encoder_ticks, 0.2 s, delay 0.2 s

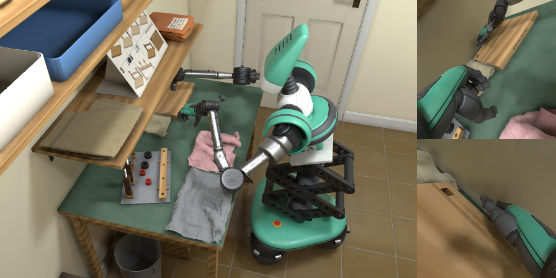R joints 93 17 -55 44 51 -36 6, 869 -131 2, 37 11 -92, 89 26 38, 0, tips 65 96 80, 23 80 105, 4 84 111, -13 78 106, -32 69 91. L joints 77 49 -40 125 58 -79 29, 561 104 93, 16 -8 -98, -85 50 -18, 42, tips 15 -18 124, 21 -75 126, 4 -75 125, -13 -75 122, -27 -78 109. Torso joints 77. Base. Camera 133 1469 1286, 18 -72 -67, -97 -25 0
3101,2238,1426,2551,2624,1636,2119,0,65,96,80,23,80,105,4,84,111,-13,78,106,-32,69,91,2921,2605,1594,3471,2705,1145,2373,42,15,-18,124,21,-75,126,4,-75,125,-13,-75,122,-27,-78,109,77,0,0,2048

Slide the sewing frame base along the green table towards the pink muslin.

3096,2235,1426,2544,2625,1644,2115,0,65,96,80,23,81,105,4,84,111,-13,78,106,-32,69,91,2921,2605,1594,3471,2705,1145,2373,42,16,-17,124,22,-74,126,4,-75,125,-13,-75,122,-27,-78,109,77,0,0,2048
